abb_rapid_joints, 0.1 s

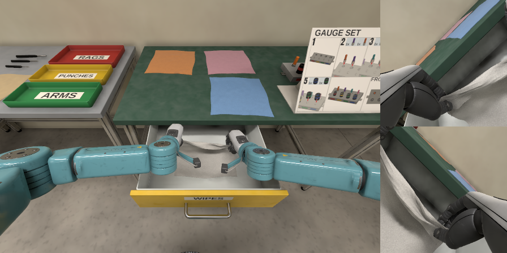R joints 63 44 -91 111 -2 -65 90, 529 -158 773, 29 2 -96, 95 5 30, 1, tips 17 42 123, 22 58 125, 5 58 125. L joints 65 24 -89 107 1 -81 87, 529 45 807, 30 -1 -95, -95 4 -30, 0, tips 16 -44 123, 17 -57 126, 4 -49 123. Torso joints 259. Base. Head 0 49. Camera 166 0 1310, 66 0 -75, 0 -100 0
T_ROB_R: MoveAbsJ [63.0,43.7,-91.5,111.1,-2.1,-64.8,90.1], vmax, fine, tool0;
T_ROB_R: g_MoveTo 1.0;
T_ROB_R: Set_thumb [16.9,42.2,122.5];
T_ROB_R: Set_index [22.5,58.1,124.9];
T_ROB_R: Set_middle [4.6,58.3,124.8];
T_ROB_L: MoveAbsJ [64.9,24.3,-88.8,106.8,1.5,-80.6,87.0], vmax, fine, tool0;
T_ROB_L: g_MoveTo 0.0;
T_ROB_L: Set_thumb [15.5,-44.4,122.8];
T_ROB_L: Set_index [16.9,-57.1,125.5];
T_ROB_L: Set_middle [4.0,-48.7,123.0];
Set_torso [258.8];
Set_base [0.0,0.0,0.0];
Set_head [0.1,48.8];

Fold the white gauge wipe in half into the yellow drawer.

T_ROB_R: MoveAbsJ [61.4,42.2,-91.4,107.1,-6.0,-62.4,91.8], vmax, fine, tool0;
T_ROB_R: g_MoveTo 0.0;
T_ROB_R: Set_thumb [18.9,63.9,112.4];
T_ROB_R: Set_index [20.2,41.3,117.4];
T_ROB_R: Set_middle [4.8,50.2,121.0];
T_ROB_L: MoveAbsJ [63.7,23.9,-89.2,103.3,-1.6,-77.2,88.3], vmax, fine, tool0;
T_ROB_L: Set_thumb [18.4,-67.1,111.7];
T_ROB_L: Set_index [19.6,-37.1,117.0];
T_ROB_L: Set_middle [4.7,-45.6,120.7];
